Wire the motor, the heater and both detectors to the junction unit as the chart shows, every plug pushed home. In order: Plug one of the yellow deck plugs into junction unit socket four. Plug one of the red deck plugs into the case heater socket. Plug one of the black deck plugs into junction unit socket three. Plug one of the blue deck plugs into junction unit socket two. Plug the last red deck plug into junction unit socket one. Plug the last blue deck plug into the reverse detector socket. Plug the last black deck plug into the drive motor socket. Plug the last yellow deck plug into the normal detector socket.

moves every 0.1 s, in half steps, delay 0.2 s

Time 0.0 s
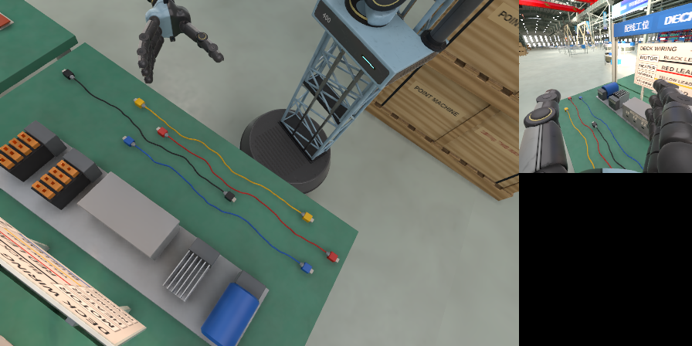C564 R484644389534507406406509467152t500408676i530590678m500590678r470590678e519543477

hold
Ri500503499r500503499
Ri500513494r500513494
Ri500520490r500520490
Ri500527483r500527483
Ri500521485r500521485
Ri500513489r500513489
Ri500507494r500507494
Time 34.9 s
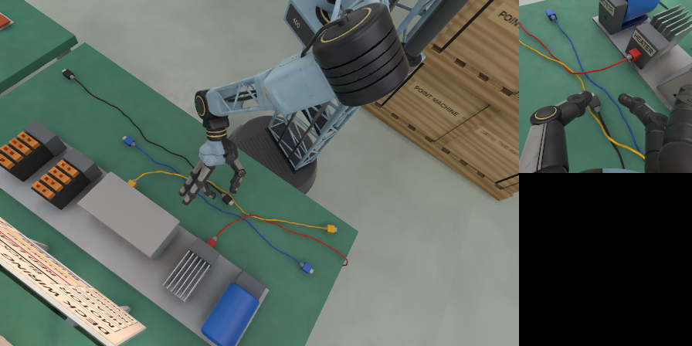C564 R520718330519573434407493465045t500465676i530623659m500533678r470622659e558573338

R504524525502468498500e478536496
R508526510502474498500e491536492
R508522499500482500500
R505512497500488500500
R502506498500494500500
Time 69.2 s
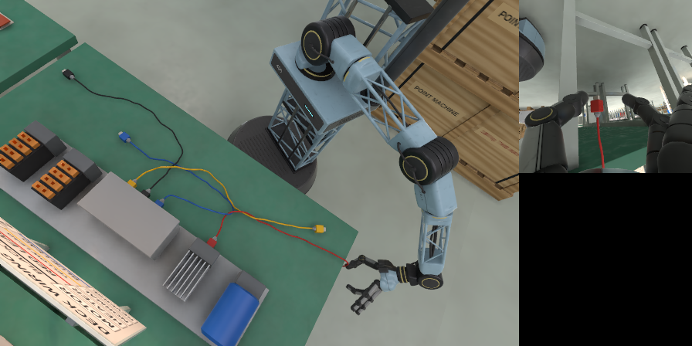C564 R659782271428569497485481403058t500458676i530624657m500540678r470625657e661657342

R493488527493462495500e527414533
R493490529495462495500t500501500m500499500e528424535
R493490527495462495500t500503499i500499500m500495499r500498502
R494490525495464495500t500501500i500500499m500499500r500500501
R494492523495466495500t500503500i500499500m500496500r500499501
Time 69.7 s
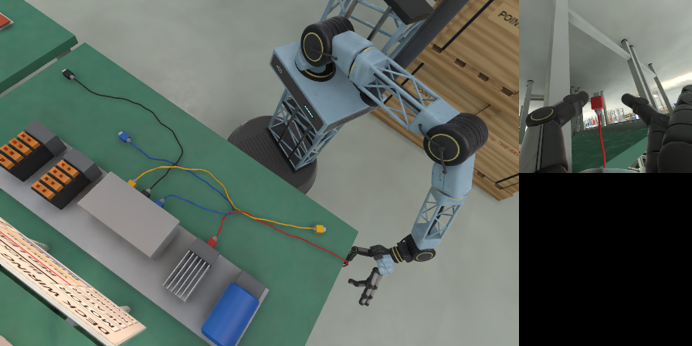C564 R658780276435571472516477404057t500459676i530624657m500539678r470625657e666636349

R494492521497468495500t500500501i500502499m500501500r500500499e514456527
R495494517496476497500m500501500r500501499e502466514
R496496511498484498500t500499500r500504497e495482503
R497498506498492498500e498490502
R497498504500496500500r500502498
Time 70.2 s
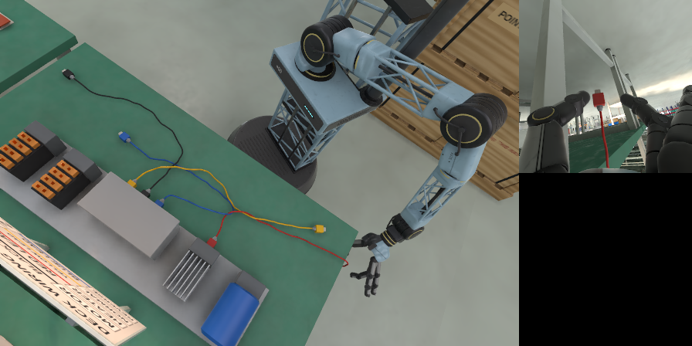C564 R657778281447572454539473412053t500460676i530625656m500537678r470621660e671624356

R499498504500498500500
hold
hold
hold
R490502496499500504500t500501500m500499500
R481504495501502508500t500505499i500498501m500493499r500497502
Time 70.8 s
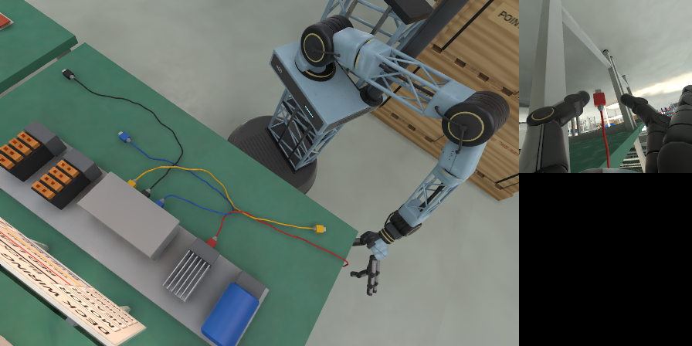C564 R656778282450572452543472414054t500460676i530625657m500537678r470625657e670623356

R475506494502504511500t500501500i500499500m500499500r500499500
R475506494502504511500t500504500i500501499m500497500r500501499
R475506494501502508500t500504500i500501500m500495500r500501500
R477504494t500509498i500496504m500486497r500497503
R479502494t500501500i500500501m500499500r500500501
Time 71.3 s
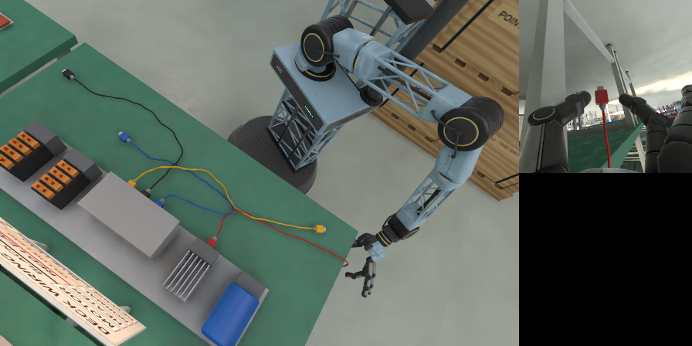C564 R651779280444568454543476413047t500463676i530625657m500534678r470625657e670626354

R481500495t500502500m500499500
R483500495t500499501i500502498m500505502
R485498495t500500501
hold
Ri500503497
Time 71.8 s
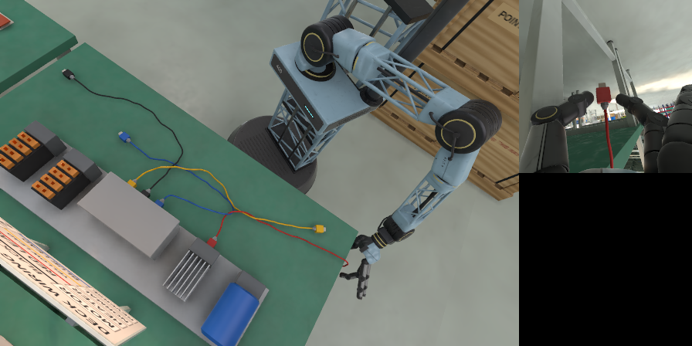C564 R646779279443568454543476413039t500467675i530623658m500529678r470624658e668627353

R500500500
Rt500504500i500503497m500497500
Rt500507500m500493500
Rt500510500m500490500
Rt500511500m500489500
Rt500503499m500497499
Rt500508497i500501499m500488495r500498501
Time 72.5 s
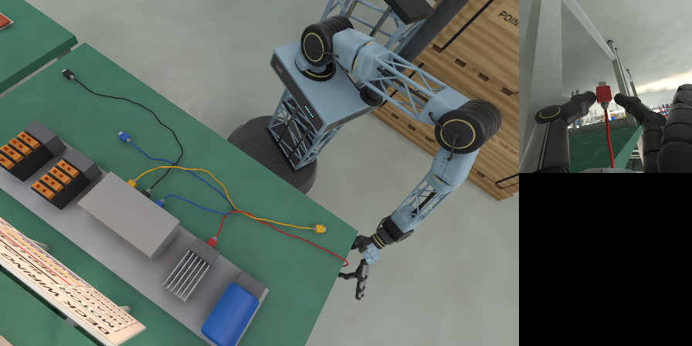C564 R646779278443568454543476413028t500473676i530621660m500524678r470624658e668627353

Rt500515494i500498502m500476489r500495504
Rt500520492i500494505m500470486r500492507
Ri500493506r500493505
Rt500520492i500492506m500471487r500494504
Ri500494504r500495503
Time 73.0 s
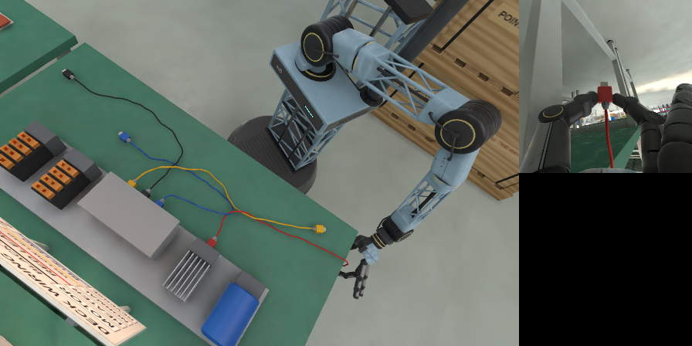C564 R646779278443568454543476413020t500477676i530618663m500520677r470616665e668627353

Ri500495504r500492505
Ri500495503r500492505
Ri500495503r500493504
R506496499
R517492497i500496502r500496502e507498505
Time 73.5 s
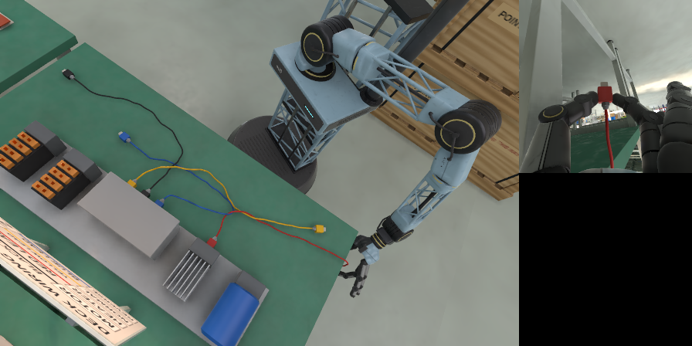C564 R646779278443568454543476413020t500477675i530608670m500520677r470605671e668627353

R528484493e509496508
R536480492i500496502r500496502
R540478491i500496502
R542478491
R538480490i500497501r500498501
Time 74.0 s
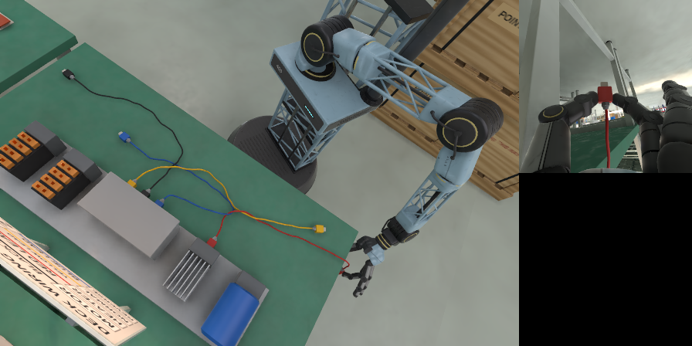C564 R650777277443568453543476413020t500477675i530602673m500520677r470599675e669626354

R530484493
R521488496i500497501
R513492498i500497501
R507496497
hold
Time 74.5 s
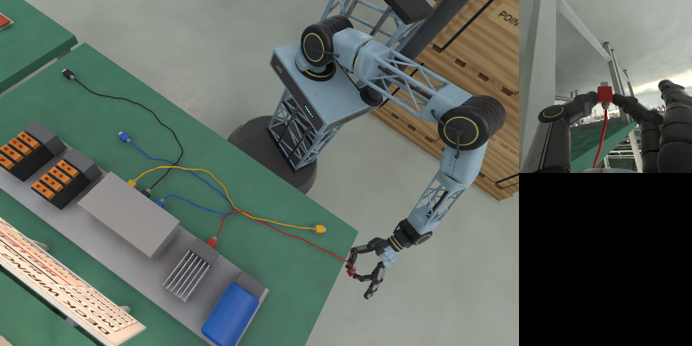C564 R659772275443568454543476413020t500477675i530597675m500520677r470597676e669624354

R502500500
hold
hold
hold
R500498500
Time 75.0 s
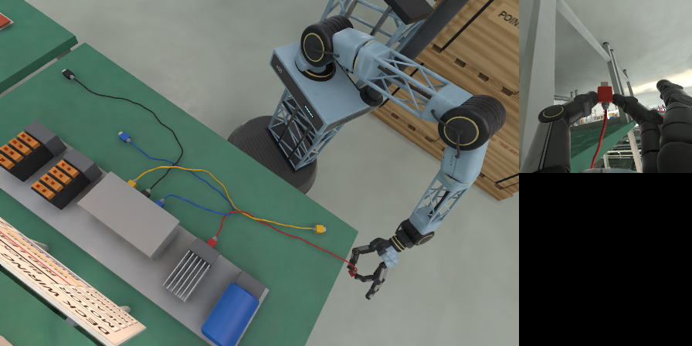C564 R660772275443568454543476413020t500477675i530595676m500520677r470597676e669624354

R500490500e504492503
R500480500e506482503
R500466500e504468501
R500456502e500458500
R500446502e498450502
R500448502e496452501
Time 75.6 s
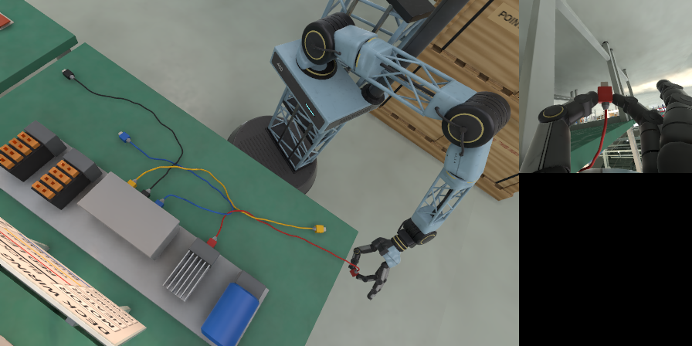C564 R660768275443568454543476413020t500477675i530595676m500520677r470596676e669621355

R500454500e498458500
R498460500e500460498
R498458500e502458498
R500450500e500452500
R500452502e500454500
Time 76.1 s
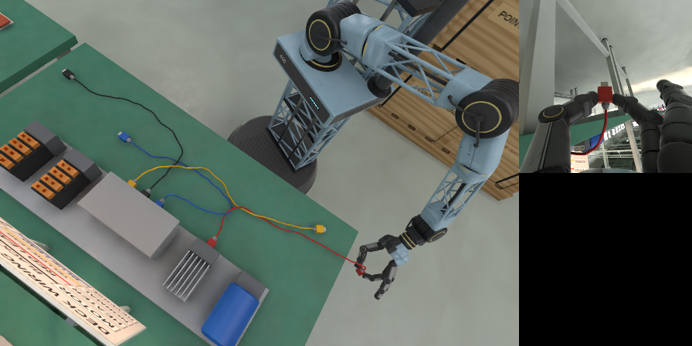C564 R660756275443568454543476413020t500477675i530595676m500520677r470596676e669609355

R500454502e500456500
R500458502e500460498
R500454500e500458500
R500456500e500460500
R500460500e500462500
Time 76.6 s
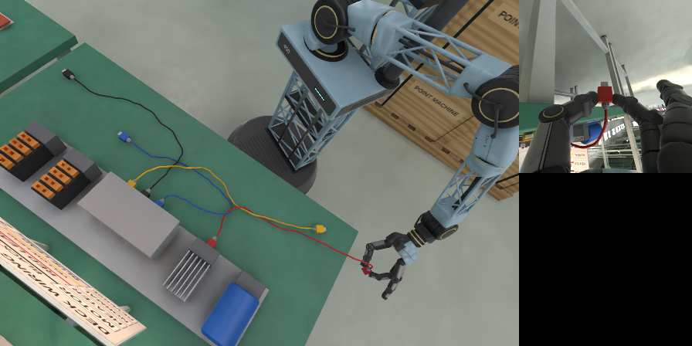C564 R660745275443568454543476413020t500477675i530595676m500520677r470596676e669598355

R500462500e500464498
R500462500e500462498
R500456500e500458500
R500458502e502460500
R500458502e502460500
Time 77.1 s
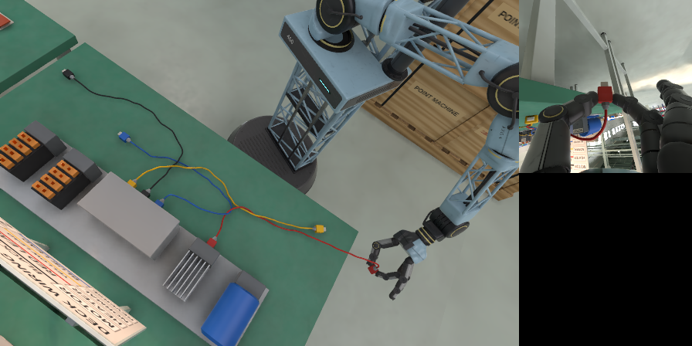C564 R660735275443568454543476413020t500477675i530595676m500520677r470596676e669588355

R500458502t500521491m500472488e500458500
R500458500e500460498
R498466500e503468496
R498480500e506480499
Re502494498
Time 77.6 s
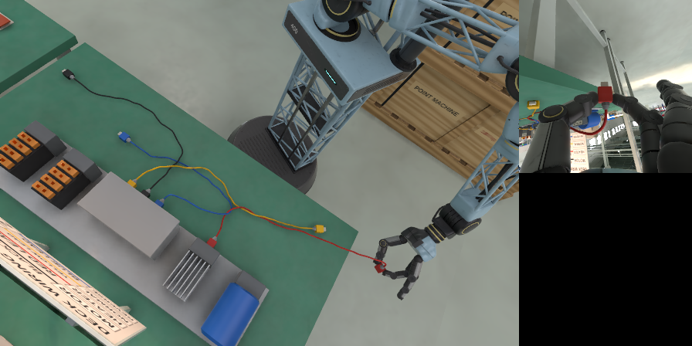C564 R660724275443568453543476413020t500477675i530595676m500520677r470596676e669577355

hold
hold
hold
hold
R493484507500504498500
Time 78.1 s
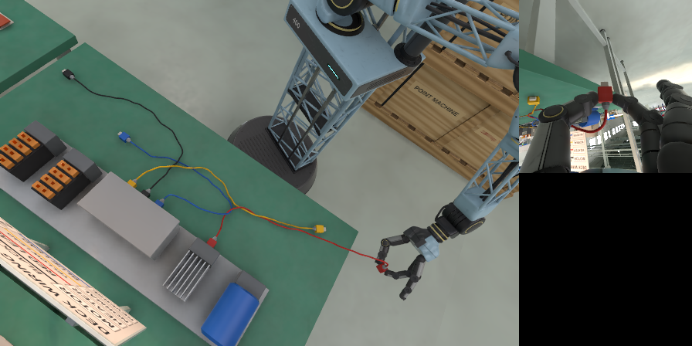C564 R660722275443568454543476413020t500477675i530595676m500520677r470596676e669575355

R480470513503510496500
R456454521503516492500
R433452525506522489500
R422458527503528482500e435432491
R416468528500532478500e434436493
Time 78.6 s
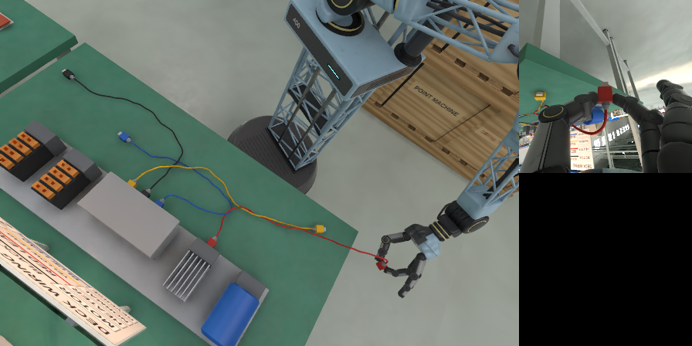C564 R656717277442570458537476410020t500477675i530595676m500520677r470596676e665569354

R416476530498534477500
R416478528498536477500
R414478526496536477500
R414478526496536477500e423448497
R414478528496536477500e421450500
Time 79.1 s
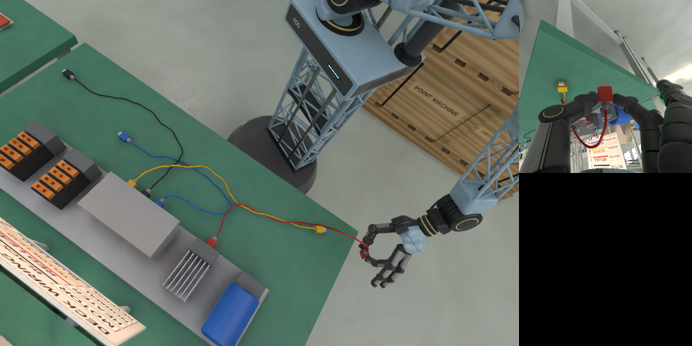C564 R636710284446580472508472404020t500477675i530595676m500520677r470596676e649553352

R414478528498536477500e417452500
R414478528498534477500e411454501
R414480528498534477500e408456504
R414484530496534475500e404460506
R412484527496534475500e399464507
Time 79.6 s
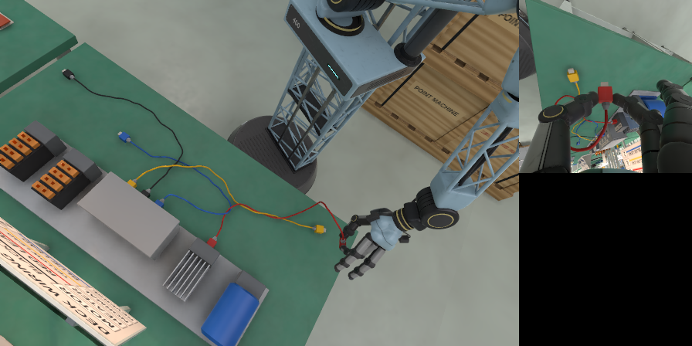C564 R616705290455588483477470408020t500477675i530595676m500520677r470596676e630541352

R412486527496534477500e395468508
R414490528498534477500e391474510
R416494528498534477500e388478511
R414494528496534477500e386482515
R416498530494534477500e387484519
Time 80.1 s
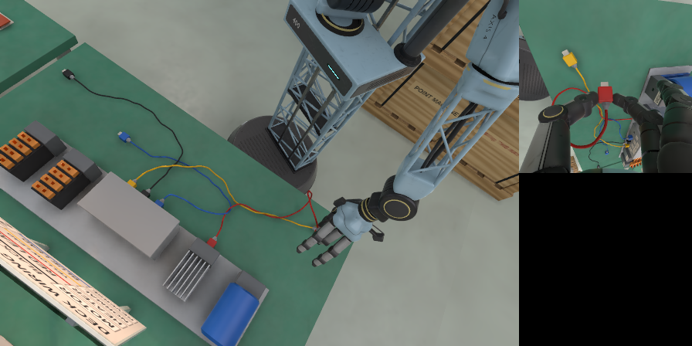C564 R593702298472595491443475422020t500477675i530595676m500520677r470596676e605532354

R414500530494534479500e395488520
R416504530486534485500e432488519
R414506530481534491500e473488516
R417508532479534494500e505492507
R418510530476534496500e519500497
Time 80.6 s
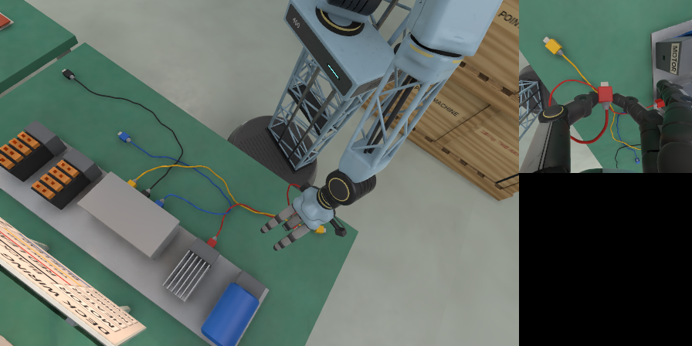C564 R572702304486599491419483444020t500477675i530595676m500520677r470596676e582528358

R418512530476534498500e529508487
R418516530476534498500e530518479
R420516531478534498500e525526474
R420520531476534498500e516534468
R418522530476534498500e515544462
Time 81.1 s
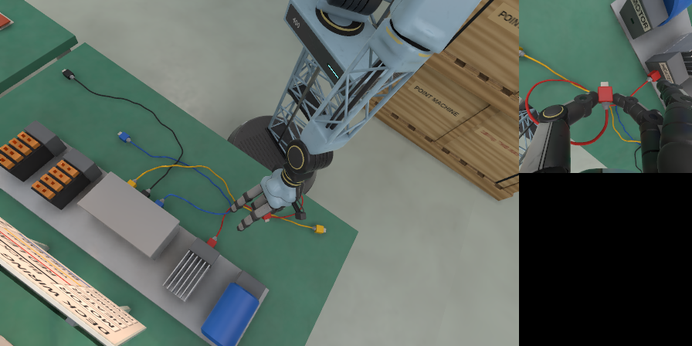C564 R551705312486596476406479474020t500477675i530595676m500520677r470596676e584529357

R418522530476534498500e509552459
R422524529478534498500
R422526529476534498500
R420528531476534498500
R420526531476534498500
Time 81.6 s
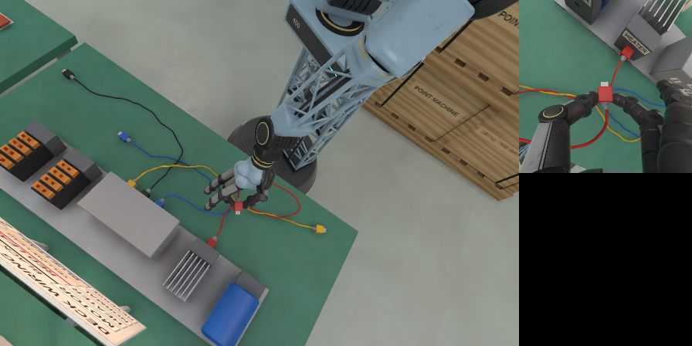C564 R530710318480590462402481506020t500477675i530595676m500520677r470596676e584539349

R422526529476534498500
R422526529476534496500e429550488
R421530525476534498500e424552491
R418532518478534498500e435556489
R430532504484526501500e478564474
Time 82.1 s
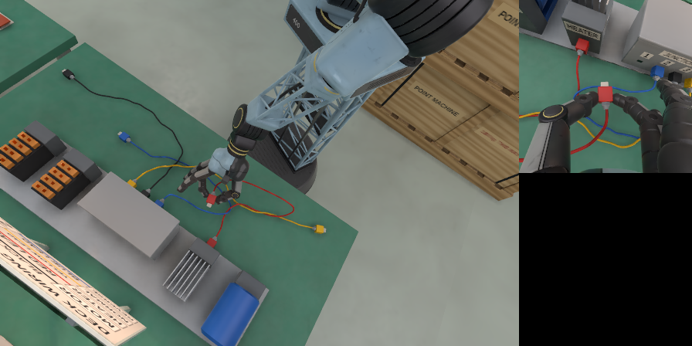C564 R510716325470583452408489538020t500477675i530595676m500520677r470596676e570552344

R449526491489520504500e540578454
R460524485491516507500e594600435
R469522482493512507500e621614432
R475516479495510505500e626614443
R485510481495508505500e608594460
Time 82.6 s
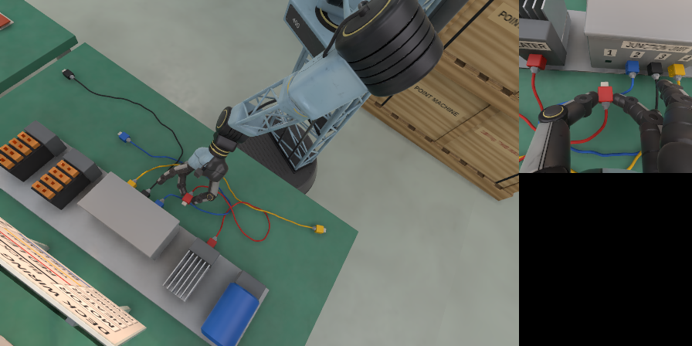C564 R495723326460576449418495557020t500477675i530595676m500520677r470596676e569569336

R495504485e577564477
R497502491e549542488
Re525518494
R500500500
hold
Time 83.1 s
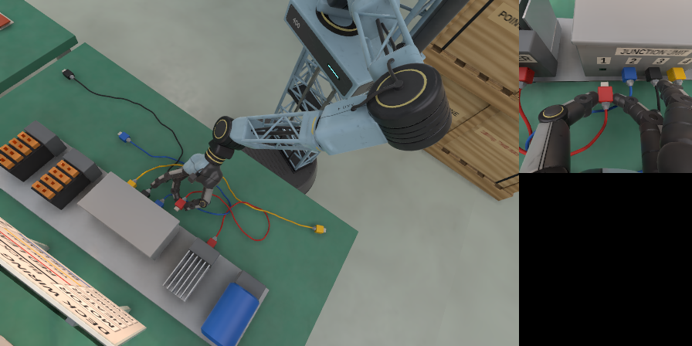C564 R490726322455573449422496562020t500477675i530595676m500520677r470596676e590588327

hold
hold
R497500495505502497500
R494502489511502494500
R489502480518502491500
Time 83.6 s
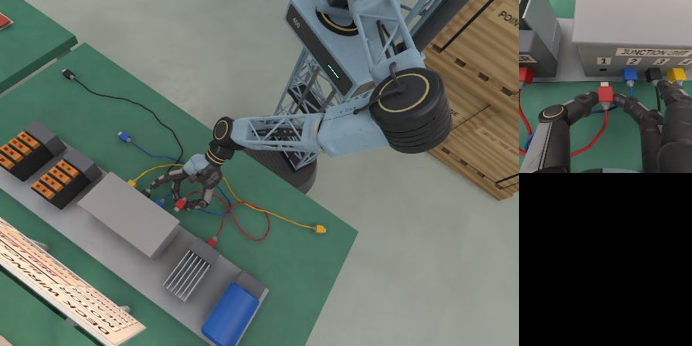C564 R490726322455573449422495562020t500477675i530595676m500520677r470596676e591589327

R488502478520500491500
R488498478516500493500
R489498484511500496500
R490498486
R492500486
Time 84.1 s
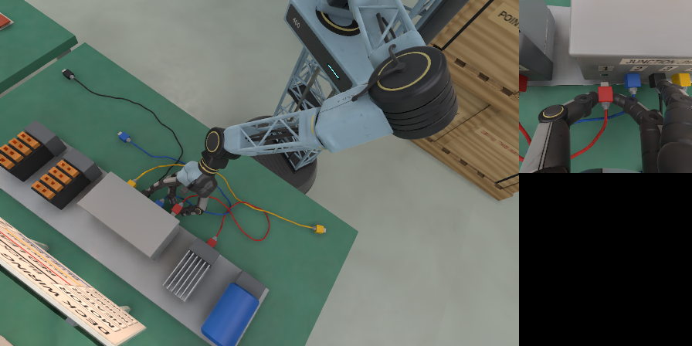C564 R487727317459581459422492562020t500477675i530595676m500520677r470596676e586581329

R492500488
R492500488
hold
hold
hold
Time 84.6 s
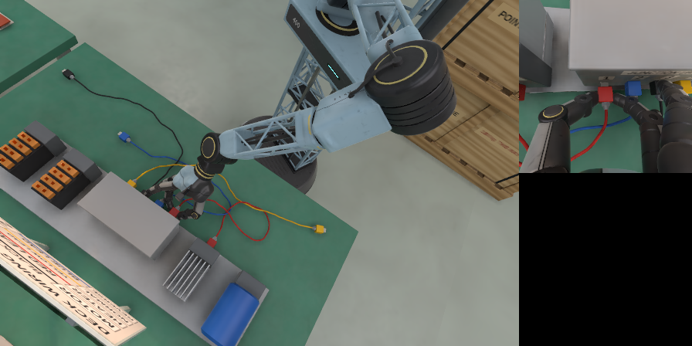C564 R485727314459582461422491562020t500478675i530595676m500520677r470596676e584579330

R501500504
R505500509500500500500
R504496511
R501492506
R498492502498500500500
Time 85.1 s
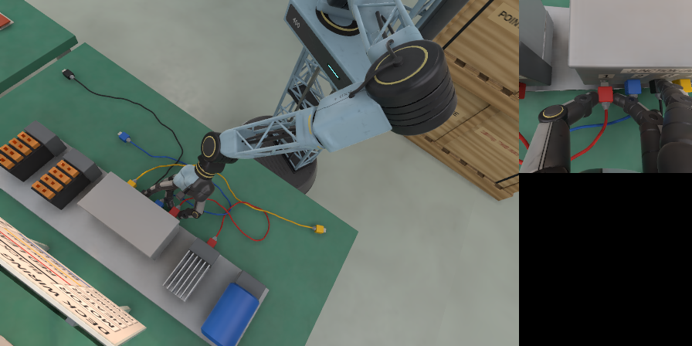C564 R486727315459582461422491562020t500478675i530595676m500520677r470596676e584579330

R496496497
R497498493
R495500493
R495500493
R495500495
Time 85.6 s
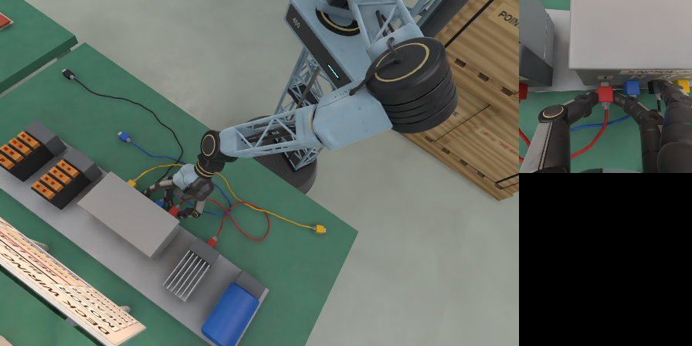C564 R485726315459582460422492562020t500478675i530595676m500520677r470596676e584578330

hold
R497498495
hold
R496500497500500500500
R496500497
hold
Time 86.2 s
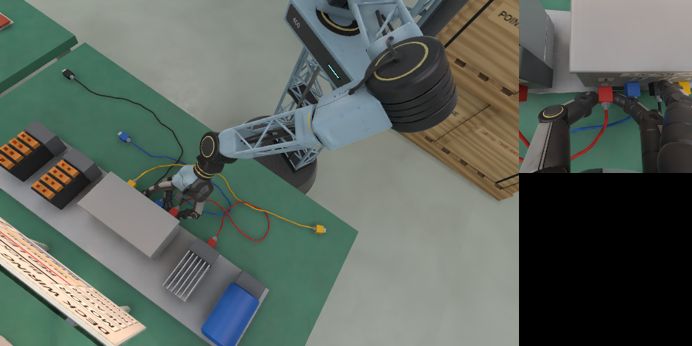C564 R485726314459582460422492562020t500478675i530595676m500520677r470596676e583578330

hold
R501500504
R505500509
R504504511
R503504507
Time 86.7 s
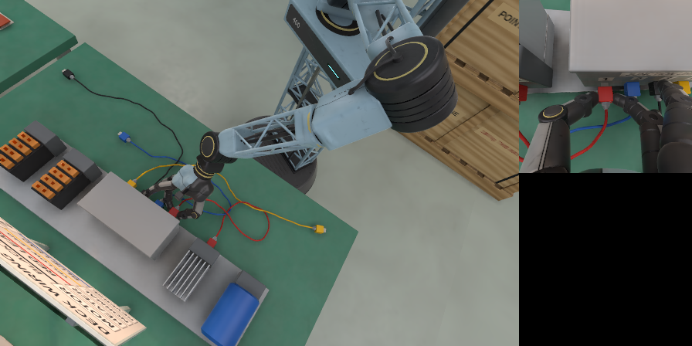C564 R485726315460582460422492562020t500478675i530595676m500520677r470596676e583578330

R500504500
R497502495
R495502495
R495500495
R495500493
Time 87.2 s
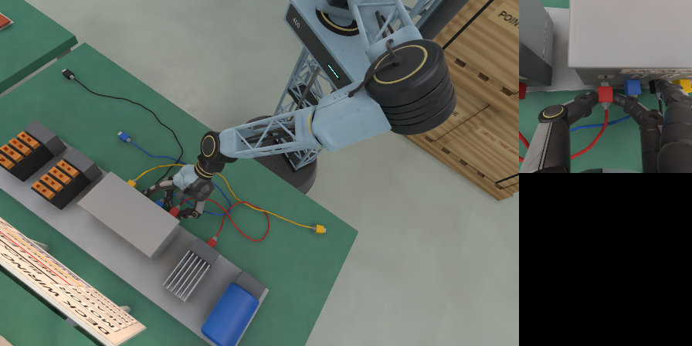C564 R485727315459582460422492562020t500478675i530595676m500520677r470596676e584579330

R495498491
hold
hold
hold
R492502488
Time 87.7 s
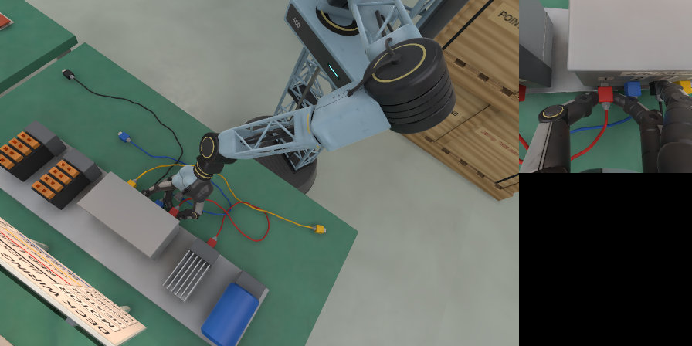C564 R485727314460583461422492562020t500478675i530595676m500520677r470596676e583579330

R487502483
R483502479
R482504477t500519493m500470487
R480506474
R482506477
hold
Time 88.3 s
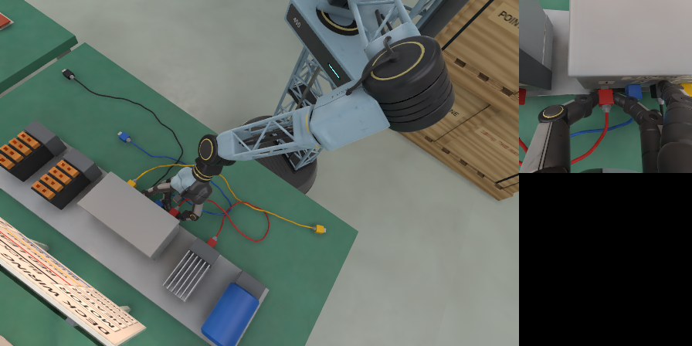C564 R484727313459583461423492563018t500478674i530596675m500520677r470596676e582578330

hold
R486502485
R491502492
R494502497
R496500497
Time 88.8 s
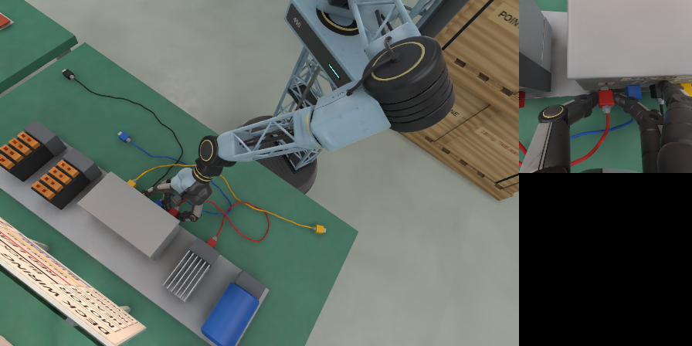C564 R484727313459583461423492564019t500478674i530596676m500521677r470596676e582578330

R496500497
hold
hold
R498500498500500500500t500512496m500481493
R500500500t500502499m500496499
R500500500500500500500t500499500m500501500
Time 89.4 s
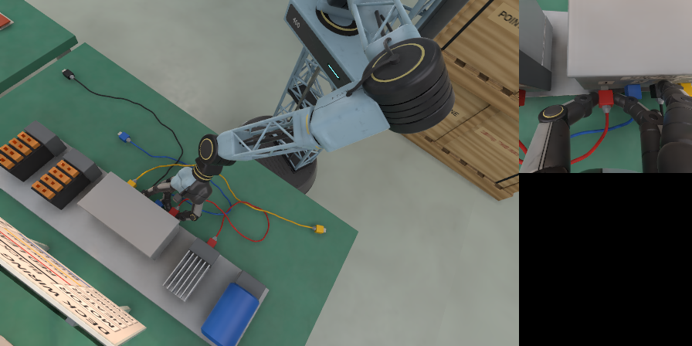C564 R484727313459582461423492563020t500478675i530595676m500521677r470596676e582579330

Rt500501500i500529482m500495499r500528481
R500500500497502504500t500510497i500524486m500483494r500523485
R501500504490504508500i500509494m500482494r500510494
R503500509485506514500t500503499i500489507m500496499r500493504
R502498511483506515500t500499500i500481511m500503501r500487508
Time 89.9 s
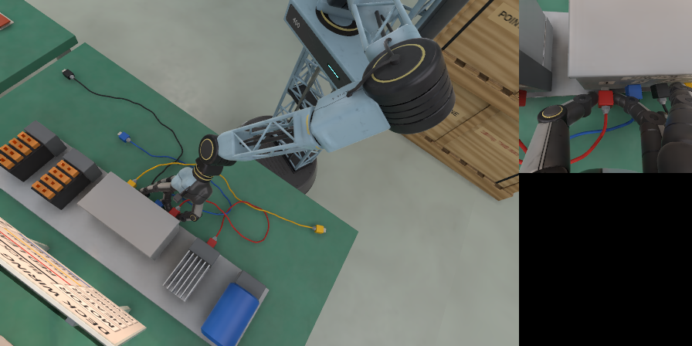C564 R484727313459582460423492563021t500477675i530616664m500521678r470610668e583579330

R501500508485506514500r500490506e580588481
R499498504488504510500t500501500m500501500e600604483
R502498500493502507500t500501500e591598489
Rt500498500m500502500e562568496
Rt500496500m500504500
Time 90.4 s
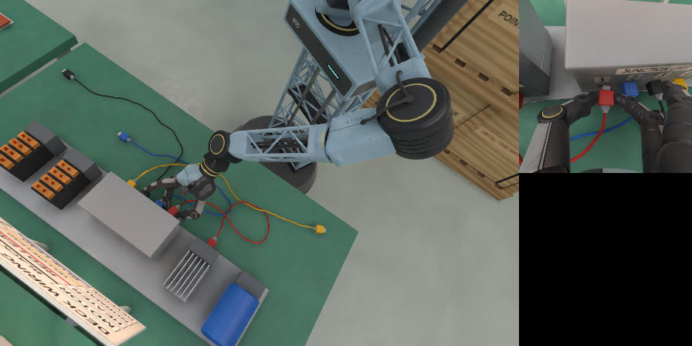C564 R484727314450573453427493568024t500476675i530599674m500523678r470599675e600596326

R500502500498500502500
hold
Rt500501501i500527482m500497500r500526482
Rt500505501m500493500
Rt500509501m500494500
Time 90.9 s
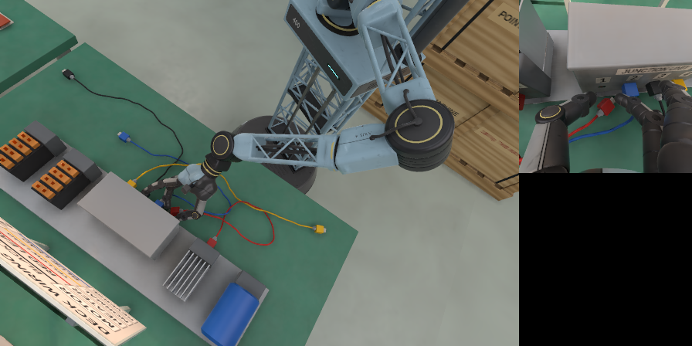C564 R485726314448571452427493568031t500473675i530598675m500527678r470598675e608605325

Rt500505500m500494500r500509492
Rt500506500m500494500
Rt500506498i500499501m500491497r500499500
Rt500502500i500501500m500498500r500501499
Rt500501500
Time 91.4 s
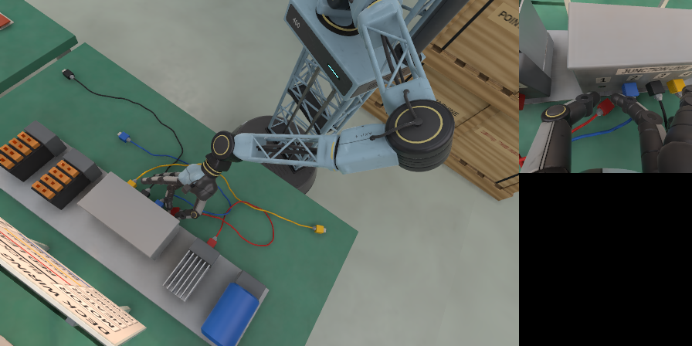C564 R485726314448571452427493568016t500479676i530624657m500518678r470624658e608605325

Rm500502501
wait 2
R493498493501496496500
R488498486501494492500
R486500485501494494500
R490502488
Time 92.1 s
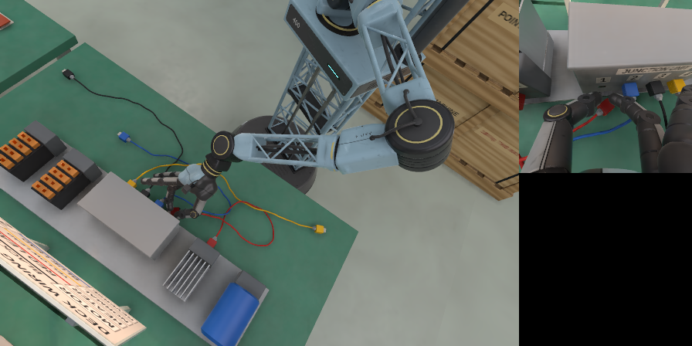C564 R485726314449571451426494567010t500482676i530624658m500516678r470625656e607605325

R492500486
R491500484
hold
R490498488t500497502
R495496495t500496502
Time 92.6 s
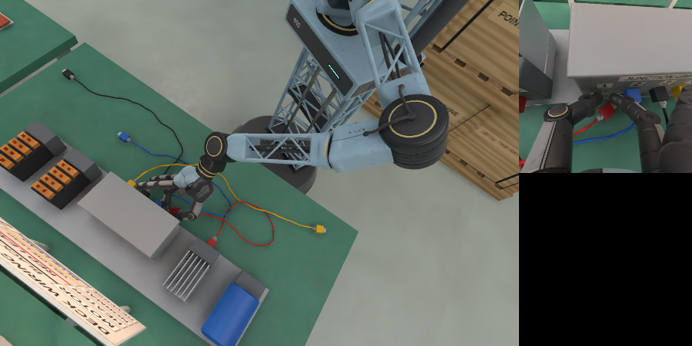C564 R483727312453573451424495565008t500485675i530624658m500516678r470625656e602602325

R499496504
R503496507t500496502
R505496507t500496501
Rt500499500
Rt500501499
